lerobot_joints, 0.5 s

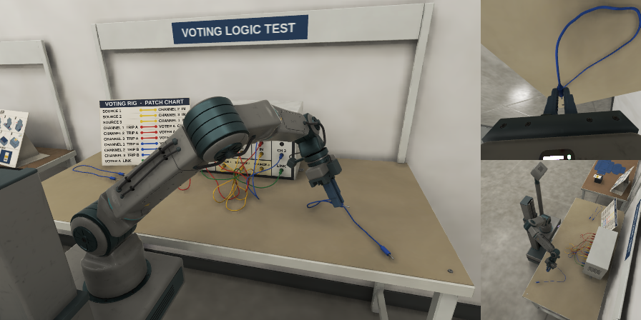R joints -86 -48 -113 93 -77 74 101, 356 -527 105, -16 -47 -87, 95 -32 0, 10. Torso joints 453. Base. Camera -413 -493 544, 88 28 -39, 29 -96 -4
{"j1.pos": -86.0, "j2.pos": -48.1, "j3.pos": -112.7, "j4.pos": 92.9, "j5.pos": -77.4, "j6.pos": 74.2, "j7.pos": 100.6, "grip.pos": 9, "t1.pos": 453.2, "forward.pos": 0.0, "left.pos": 0.0, "turn_left.pos": 0.0}

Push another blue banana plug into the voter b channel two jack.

{"j1.pos": -80.5, "j2.pos": -46.4, "j3.pos": -101.1, "j4.pos": 102.6, "j5.pos": -77.9, "j6.pos": 63.7, "j7.pos": 78.0, "grip.pos": 0, "t1.pos": 453.2, "forward.pos": -0.1, "left.pos": 0.0, "turn_left.pos": 0.0}
